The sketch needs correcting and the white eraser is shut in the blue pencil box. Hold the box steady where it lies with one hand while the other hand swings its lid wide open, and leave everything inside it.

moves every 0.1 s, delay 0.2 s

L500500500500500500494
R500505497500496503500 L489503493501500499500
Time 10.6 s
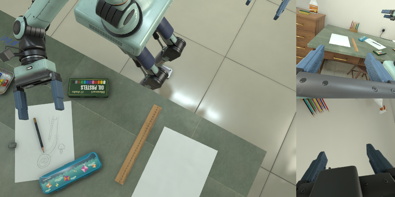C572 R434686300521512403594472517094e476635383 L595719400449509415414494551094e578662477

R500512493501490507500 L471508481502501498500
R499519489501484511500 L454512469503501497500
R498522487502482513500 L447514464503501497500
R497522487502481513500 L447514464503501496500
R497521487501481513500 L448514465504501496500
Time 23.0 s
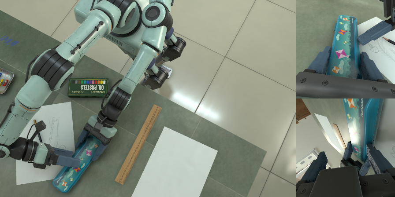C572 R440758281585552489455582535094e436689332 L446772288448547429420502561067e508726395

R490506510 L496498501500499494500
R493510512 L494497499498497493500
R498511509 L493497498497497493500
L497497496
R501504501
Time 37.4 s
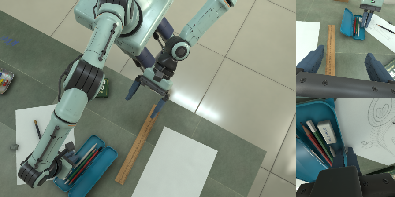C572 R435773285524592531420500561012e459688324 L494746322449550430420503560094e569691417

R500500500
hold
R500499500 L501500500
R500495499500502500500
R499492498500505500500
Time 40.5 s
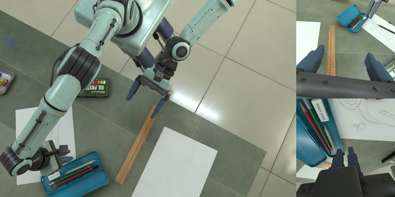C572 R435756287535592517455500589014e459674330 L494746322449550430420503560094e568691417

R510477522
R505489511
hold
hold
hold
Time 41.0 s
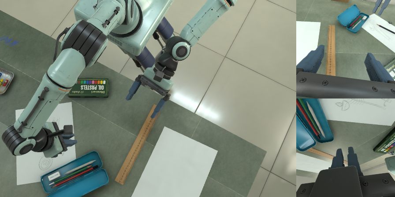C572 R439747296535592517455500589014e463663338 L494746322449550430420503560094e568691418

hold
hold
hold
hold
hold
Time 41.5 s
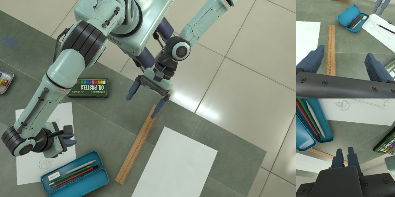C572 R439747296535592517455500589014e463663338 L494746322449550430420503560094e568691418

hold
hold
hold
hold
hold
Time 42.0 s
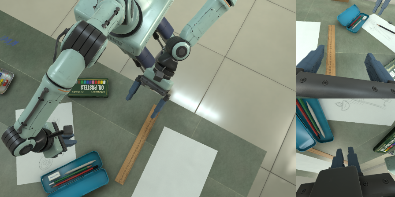C572 R439747296535592517455500589014e463663338 L494746322449550430420503560094e568691418

done
